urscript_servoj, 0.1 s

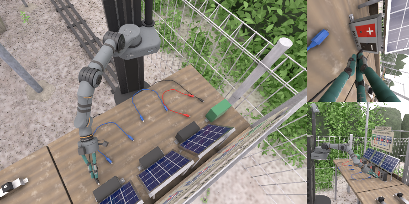R joints 50 -14 77 64 -55 -32 103, 778 -426 54, 83 -10 -55, 50 57 65, 10. Torso joints 803. Base. Camera 964 -211 1093, -43 20 -88, 34 94 4
servoj([0.8779, -0.2408, 1.3375, 1.1127, -0.9617, -0.5589, 1.7931])
rq_move(235)
set_torso([0.803])
set_base([0.000, 0.000, 0.0000])

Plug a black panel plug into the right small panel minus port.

servoj([0.8566, -0.2290, 1.3573, 1.0613, -1.0106, -0.5409, 1.8433])
rq_move(254)
set_base([0.000, 0.000, 0.0001])
